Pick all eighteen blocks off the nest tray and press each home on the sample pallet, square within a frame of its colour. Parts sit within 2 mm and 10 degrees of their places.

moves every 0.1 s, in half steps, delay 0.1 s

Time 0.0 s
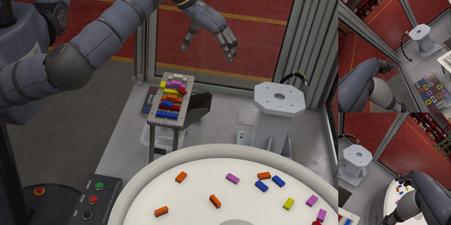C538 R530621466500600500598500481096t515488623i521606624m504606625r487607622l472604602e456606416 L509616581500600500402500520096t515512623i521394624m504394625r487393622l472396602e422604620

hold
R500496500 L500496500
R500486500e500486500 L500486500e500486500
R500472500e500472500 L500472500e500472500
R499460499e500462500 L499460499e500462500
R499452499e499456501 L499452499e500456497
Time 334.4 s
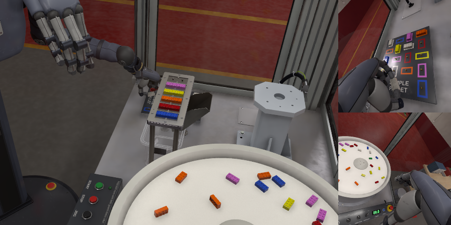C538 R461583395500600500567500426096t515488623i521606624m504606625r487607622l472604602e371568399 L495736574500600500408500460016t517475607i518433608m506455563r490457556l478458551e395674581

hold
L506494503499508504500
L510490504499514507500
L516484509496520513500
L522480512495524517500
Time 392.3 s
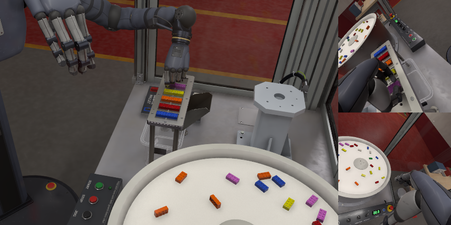C538 R461584395500600500567500426096t515488623i521606624m504606625r487607622l472604602e371568399 L511684518498600501518499598003t519467608i518442611m507455563r490457556l478458550e458658583

L504484496505500507500
L499494499501500501500
L492502500495500493500
L497494500500500497500
L504484496503500505500
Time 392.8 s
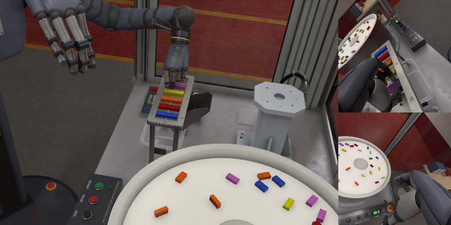C538 R461584395500600500567500426096t515488623i521606624m504606625r487607622l472604602e371568399 L511684518500600500518500598003t519467608i518442611m507455563r490457556l478458550e456659583

L499494499501500501500
L493502502495500493500
L499494499499500499500
L504486496503500505500
L499494499501500501500
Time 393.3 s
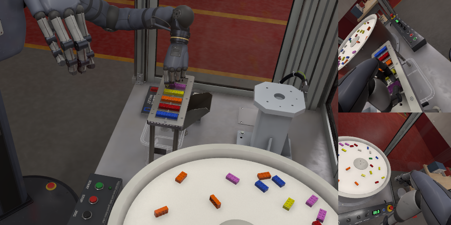C538 R461583395500600500567500426096t515488623i521606624m504606625r487607622l472604602e371568399 L511684518499600500518500598003t519467608i518442611m507455563r490457556l478458550e457659583

L492502500495500493500
L499494499499500499500
L504486496505500507500
L499494499501500501500
L492502500495498493500
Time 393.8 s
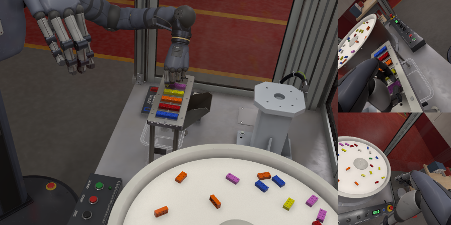C538 R461584395500600500567500426096t515488623i521606624m504606625r487607622l472604602e371568399 L511684518497600501519499598003t519467608i518442611m507455563r490457556l478458550e458658583

L497494500500498497500
L504486496504500504500
L499494499501502501500
L493502502494500495500
L499494499499500499500
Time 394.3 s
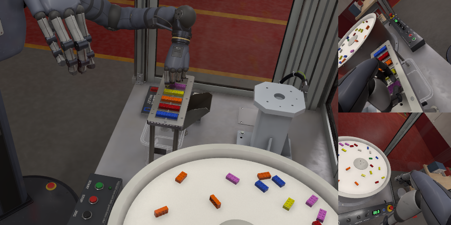C538 R461584395500600500567500426096t515488623i521606624m504606625r487607622l472604602e371568399 L511684518498600501519499598003t519467608i518442611m507455563r490457556l478458550e458658583

L504486496506500505500
L499494499501500501500
L493502502494500495500
L497494500499500499500
L504486496504500504500
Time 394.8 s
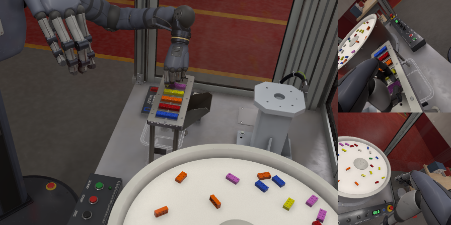C538 R461584395500600500567500426096t515488623i521606624m504606625r487607622l472604602e371568399 L511684518500600499518501598003t519467608i518442611m507455563r490457556l478458550e457659583

L499494499501500501500
L493502502495498493500
L499494499499500499500
L504486496505500507500
L499494499501500501500
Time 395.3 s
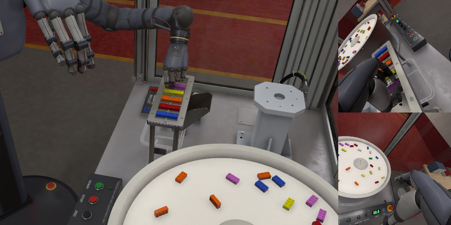C538 R461583395500600500567500426096t515488623i521606624m504606625r487607622l472604602e371568399 L511684518499600500518500598003t519467608i518442611m507455563r490457556l478458550e457659583

L492502500495500493500
L499494499500500497500
L504486496503500505500
L499494499500500500500
L493502502495500493500
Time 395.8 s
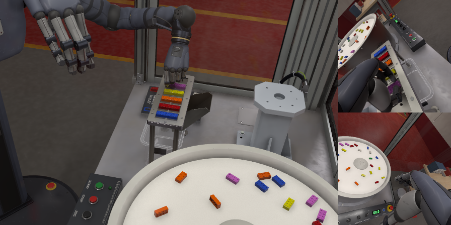C538 R461584395500600500567500426096t515488623i521606624m504606625r487607622l472604602e371568399 L511684518497600501519499598003t519467608i518442611m507455563r490457556l478458550e458658583

L499494499499500499500
L504486496505500507500
L499494499501500501500
L492504500495500493500
L499494499499500499500
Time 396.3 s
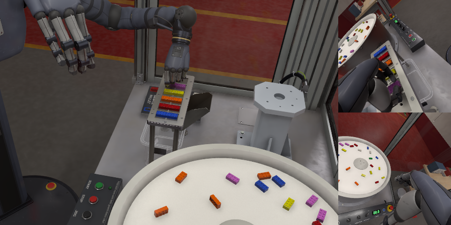C538 R461584395500600500567500426096t515488623i521606624m504606625r487607622l472604602e371568399 L511684518498600501519499598003t519467608i518442611m507455563r490457556l478458550e458658583

L504486496505500507500
L499494499501500501500
L492504500495498493500
L499494499500498497500
L504486496505500507500
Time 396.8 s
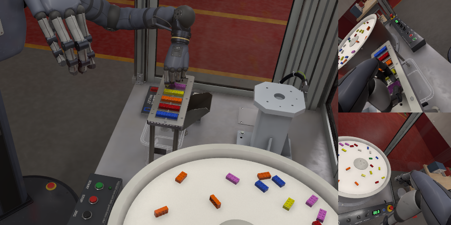C538 R461584395500600500567500426096t515488623i521606624m504606625r487607622l472604602e371568399 L511684518500600500518501598003t519467608i518442611m507455563r490457556l478458550e456659583

L499494499501502501500
L492504500494500492500
L497494500497500497500
L504486496505500507500
L500494497503500503500
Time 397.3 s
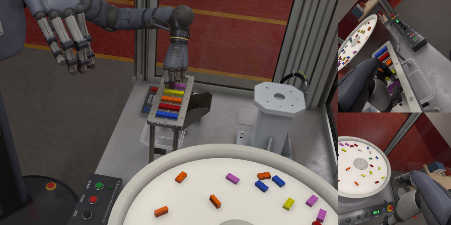C538 R461583395500600500567500426096t515488623i521606624m504606625r487607622l472604602e371568399 L511684518500600499518501598003t519467608i518442611m507455563r490457556l478458550e457659583

L492502500495500493500
L497494500497500497500
L504486496505500507500
L499494499501500501500
L492502500495500493500
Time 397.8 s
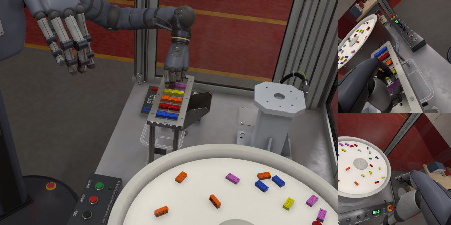C538 R461584395500600500567500426096t515488623i521606624m504606625r487607622l472604602e371568399 L511684518497600501519499598003t519467608i518442611m507455563r490457556l478458550e458658583

L496494499500500497500
L504486496505500507500
L499494499501500501500
L492500500495500493500
L496492499500500497500
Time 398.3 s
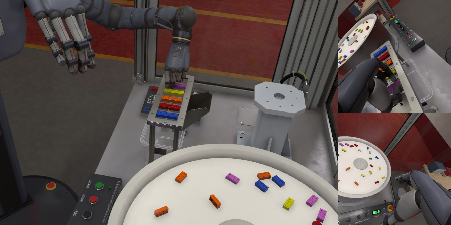C538 R461584395500600500567500426096t515488623i521606624m504606625r487607622l472604602e371568399 L511684518498600501518499598003t519467608i518442611m507455563r490457556l478458550e458658583

L503486497505500507500
L497492497501500501500
L492500500495500493500
L496492499497500497500
L501486496503500505500
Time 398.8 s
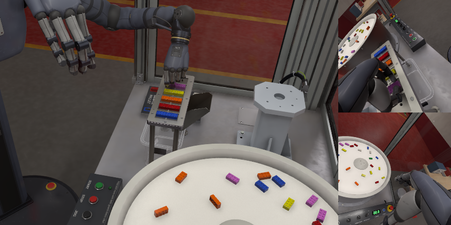C538 R461584395500600500567500426096t515488623i521606624m504606625r487607622l472604602e371568399 L511684518500600500518500598003t519467608i518442611m507455563r490457556l478458550e457658583

L497492497501500501500
L492498500495500493500
L496492499499500499500
L501486496505500507500
L503488497
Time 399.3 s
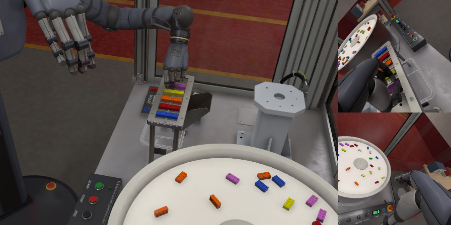C538 R461584395500600500567500426096t515488623i521606624m504606625r487607622l472604602e371568399 L511684518499600500518500598003t519467608i518442611m507455563r490457556l478458550e457658583

L500490497498500496500
L499492499
hold
hold
L494500500497500497500
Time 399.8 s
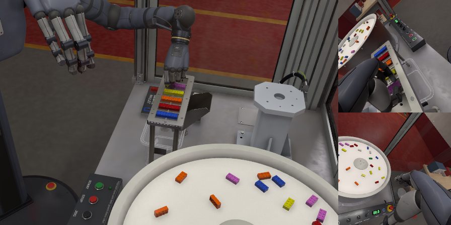C538 R461583395500600500567500426096t515488623i521606624m504606625r487607622l472604602e371568399 L511684518499600501519499598003t519467608i518442611m507455563r490457556l478458550e458658583

L492504500496500496500
L497494497501500501500
L504486493506500508500
L498496496501500501500
L492504500495500493500
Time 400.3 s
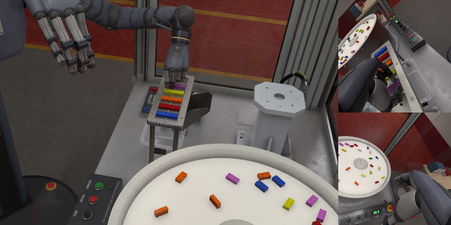C538 R461584395500600500567500426096t515488623i521606624m504606625r487607622l472604602e371568399 L511684518497600501519499598003t519467608i518442611m507455563r490457556l478458550e458657583

L497494497499500499500
L504486496505500507500
L498496496501500501500
L492504500495500493500
L497496497499500499500
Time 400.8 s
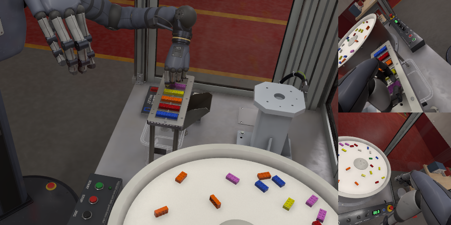C538 R461584395500600500567500426096t515488623i521606624m504606625r487607622l472604602e371568399 L511684518498600501518499598003t519467608i518442611m507455563r490457556l478458550e458658583

L503486494505500507500
L498494496501500501500
L492502500495500493500
L497494497500500497500
L503486494505500507500
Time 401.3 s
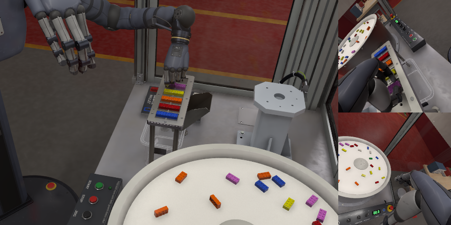C538 R461584395500600500567500426096t515488623i521606624m504606625r487607622l472604602e371568399 L511684518500600499518501598003t519467608i518442611m507455563r490457556l478458550e457658584

L498494496501500501500
L492502500495500493500
L497494497499500499500
L503486494505500507500
L497494497501500501500
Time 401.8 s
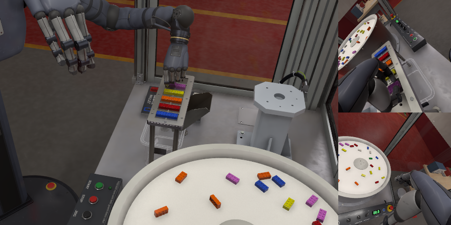C538 R461583395500600500567500426096t515488623i521606624m504606625r487607622l472604602e371568399 L511684518499600500518500598003t519467608i518442611m507455563r490457556l478458550e457658583

L490500499495500493500
L496494499500500497500
L503486494503500505500
L497494495501500501500
L490500499495500493500
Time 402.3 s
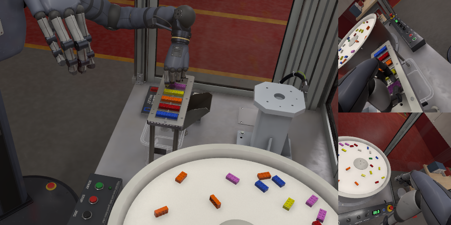C538 R461584395500600500567500426096t515488623i521606624m504606625r487607622l472604602e371568399 L511684518497600502518499598003t519467608i518442611m507455563r490457556l478458550e458657583

L496494496499500499500
L503486494505500507500
L496492496501500501500
L490498499495500493500
L496492496497500497500
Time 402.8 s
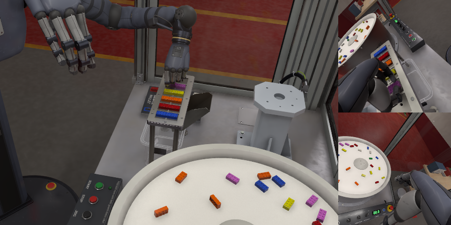C538 R461584395500600500567500426096t515488623i521606624m504606625r487607622l472604602e371568399 L511684518498600501518499598003t519467608i518442611m507455563r490457556l478458550e458657583

L501486496503500505500
L496492496501500501500
L490498499498500493500
L496492496500500497500
L500486494503502505500
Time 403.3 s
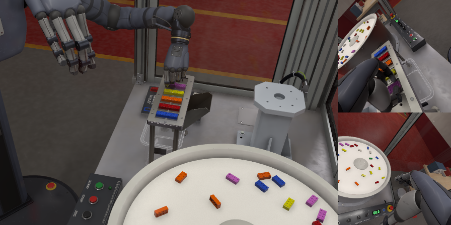C538 R461584395500600500567500426096t515488623i521606624m504606625r487607622l472604602e371568399 L510684518500600500518500598003t519467608i518442611m507455563r490457556l478458550e457658584

L496492496500502503500
L490496499495500493500
L494492497500500497500
L500486494503500505500
L496492496500500503500
